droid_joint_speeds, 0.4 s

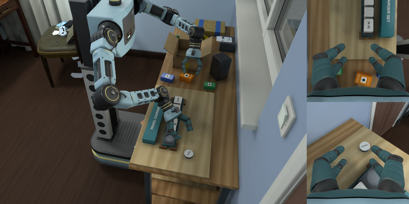R joints 32 65 -73 115 -5 -79 -154, 476 -373 103, 65 -50 -58, -66 -75 -9, 60, tips 19 -38 131, 19 38 131, -19 38 131, -19 -38 131. L joints 52 33 -61 99 -105 76 -125, 463 20 181, 1 -48 -88, -100 1 -1, 57, tips 19 37 131, 19 -37 131, -19 -37 131, -19 37 131. Torso joints 691. Base. Camera 500 -1156 1045, -16 71 -69, 98 22 0

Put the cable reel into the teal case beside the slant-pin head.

[0.23, -0.26, 0.26, -0.58, 0.73, -0.17, -0.20, 0.46, 0.000, 0.000, 0.000, 0.000, 0.000, 0.000, 0.000, 0.000, 0.000, 0.000, 0.000, 0.000, 0.00, 0.00, 0.00, 0.00, 0.00, 0.00, 0.00, 0.49, 0.000, 0.000, 0.000, 0.000, 0.000, 0.000, 0.000, 0.000, 0.000, 0.000, 0.000, 0.000, 0.000, 0.000, 0.000, 0.000]
